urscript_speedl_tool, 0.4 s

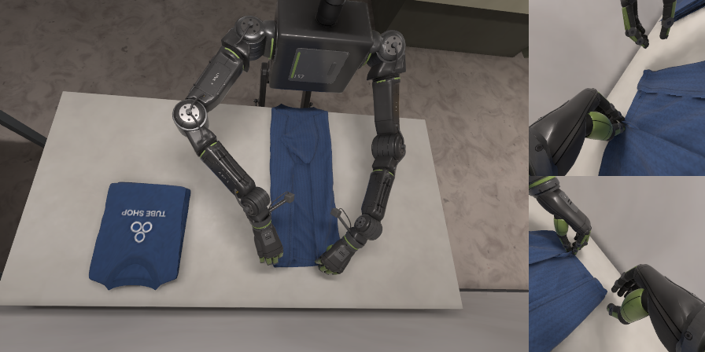R 108 846 22, 7 98 -17, 39 -18 -90, 22, tips 15 29 124, 21 65 125, 4 65 125, -13 66 121, -28 67 110. L 287 908 -20, -18 96 -20, 64 27 72, 0, tips 15 -37 126, 21 -51 126, 4 -48 126, -13 -47 122, -28 -49 109. Base. Camera 1740, 9 95 31, 100 -10 0

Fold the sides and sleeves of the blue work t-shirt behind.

speedl(in_tool([-0.001, -0.001, 0.000, 0.00, 0.00, 0.00]), a=5) # right
rq_move(196) # right
set_thumb([0.000, 0.000, 0.000]) # right
set_index([0.000, 0.000, 0.000]) # right
set_middle([0.000, 0.000, 0.000]) # right
set_ring([0.000, 0.000, 0.000]) # right
set_little([0.000, 0.000, 0.000]) # right
speedl(in_tool([0.003, 0.002, 0.011, -0.07, 0.00, 0.00]), a=5) # left
rq_move(255) # left
set_thumb([0.000, 0.000, 0.000]) # left
set_index([0.000, 0.000, 0.000]) # left
set_middle([0.000, 0.000, 0.000]) # left
set_ring([0.000, 0.000, 0.000]) # left
set_little([0.000, 0.000, 0.000]) # left
set_base([0.000, 0.000, 0.000])
